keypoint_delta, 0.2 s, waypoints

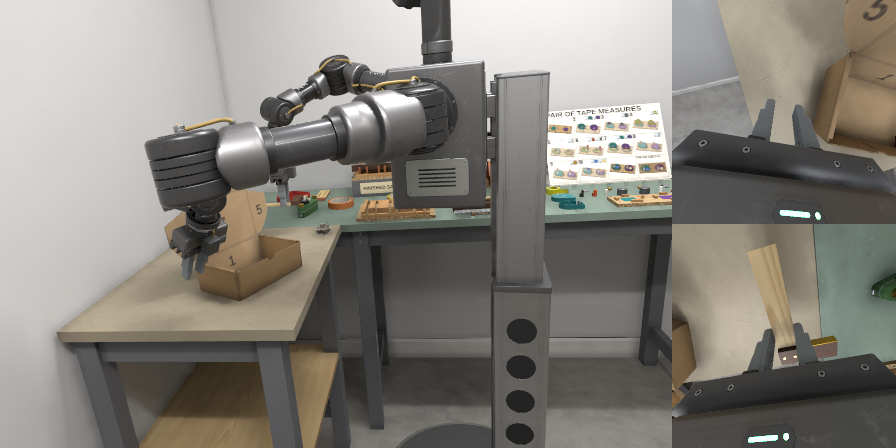R -203 372 1496, -1 100 1, 15 -1 99, 27. L -350 375 965, -39 88 27, 57 0 82, 26. Base. Camera 1365, -3 30 95, 100 10 0

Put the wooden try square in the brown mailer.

R499501500502499505500499496 L500500500 B500500500
